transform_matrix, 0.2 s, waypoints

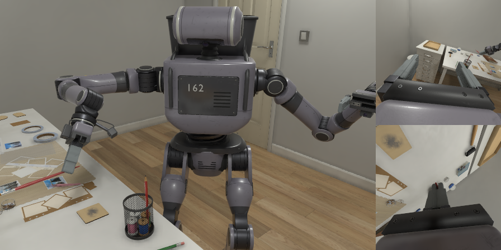R 553 -362 180, 66 -11 -74, 65 57 50, 4. L 384 443 320, 81 -58 -7, -58 -82 3, 94. Camera 1281 34 591, -93 -9 -35, -10 100 0
right matrix: -0.364 0.655 0.662 0.553 0.814 0.569 -0.114 -0.362 -0.451 0.498 -0.740 0.180; gripper: 0.004
left matrix: 0.078 -0.577 0.813 0.384 -0.017 -0.816 -0.578 0.443 0.997 0.031 -0.074 0.320; gripper: 0.094

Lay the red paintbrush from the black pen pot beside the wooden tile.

right matrix: -0.477 0.595 0.647 0.548 0.702 0.701 -0.126 -0.376 -0.528 0.394 -0.752 0.161; gripper: 0.000
